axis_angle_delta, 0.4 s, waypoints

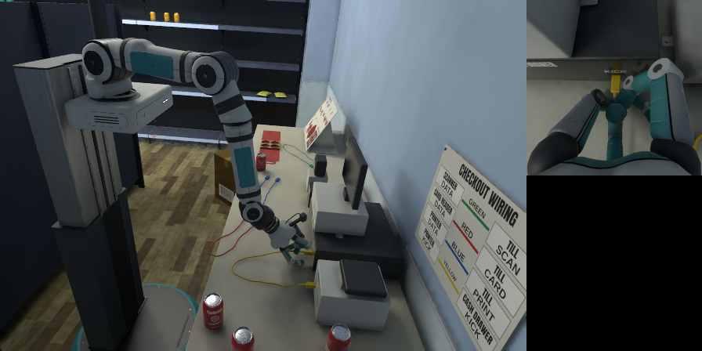R 694 -97 39, 71 14 -69, -53 -55 -65, 36, tips 0 17 120, 19 -10 106, 23 31 147, 14 -18 88, -37 -12 146. Base. Camera 604 -949 760, -6 88 -46, 99 10 5

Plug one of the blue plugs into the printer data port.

position: -4.5 2.7 3.6; rotation: -0.14 0.14 0.98 7.6; gripper: 3.7; thumb: 0.0 0.2 -0.2; index: 0.0 0.0 -0.1; middle: 0.0 0.0 0.0; ring: -0.1 0.1 0.5; little: 0.0 0.0 0.0
base: 0.0 0.0 0.0
